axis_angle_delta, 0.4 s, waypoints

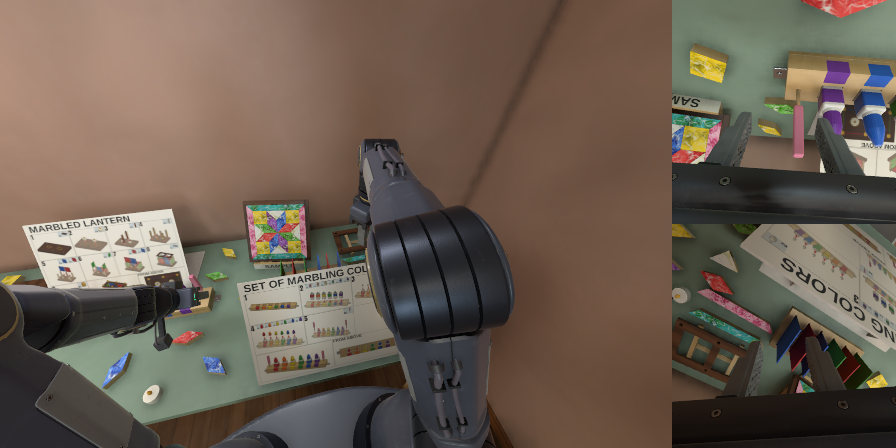R 446 -188 308, 0 0 -100, -59 80 0, 40. L 468 317 142, 57 -1 -82, 2 100 0, 60. Base. Camera 54 -16 732, 72 -16 -67, -21 -98 0

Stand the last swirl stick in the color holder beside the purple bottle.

right position: 0.0 0.0 0.0; rotation: 0.98 -0.19 -0.03 0.1
left position: -2.3 -3.2 1.6; rotation: 0.00 1.00 -0.01 13.2
base: 0.0 0.0 0.0
